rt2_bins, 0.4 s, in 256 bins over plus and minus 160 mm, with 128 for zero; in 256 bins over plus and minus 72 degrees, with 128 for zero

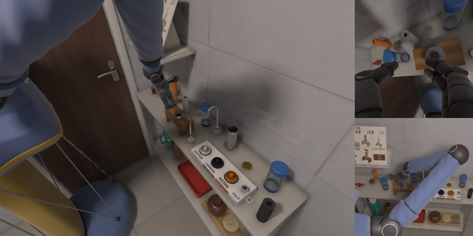R 668 -255 181, 42 28 -86, -36 -82 -44, 65, tips 0 -50 177, 15 37 178, -15 37 178. Base. Camera 227 -919 716, 45 62 -65, 76 -65 -9

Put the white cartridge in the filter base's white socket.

0 160 130 121 100 105 183 190 128 143 125 128 116 126 128 116 126 128 128 128
